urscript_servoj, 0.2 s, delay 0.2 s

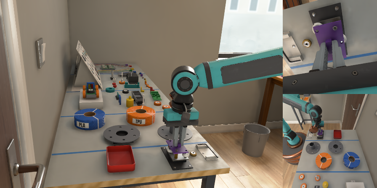R joints 13 -4 110 0 74 71, 598 -119 63, 0 0 -100, 99 11 0, 11. Base. Camera 818 615 494, -11 -94 -32, -99 10 4
servoj([0.2185, -0.0622, 1.9115, 0.0014, 1.2909, 1.2380])
rq_move(229)
set_base([0.000, 0.000, 0.0000])

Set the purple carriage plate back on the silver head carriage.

servoj([0.2183, -0.0612, 1.9167, 0.0012, 1.2850, 1.2384])
rq_move(255)
